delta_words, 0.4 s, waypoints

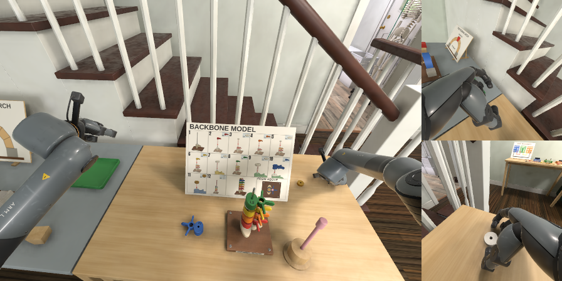R 521 657 542, -5 85 52, 100 8 -2, 28, tips 17 16 108, 27 77 109, 6 44 75, -13 40 67. L -326 339 465, 43 64 64, 88 -11 -47, 26, tips 17 -17 108, 27 -76 110, 6 -44 75, -13 -41 66. Base. Head 3 39. Camera 1423, 0 63 77, 100 0 0

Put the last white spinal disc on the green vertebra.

R down 7 away 2 tipaway 0 close 1t500500500i500500500m500500499r500500500 L right 0 open 1t500500500i500500500m500500500r500500500 B500500500
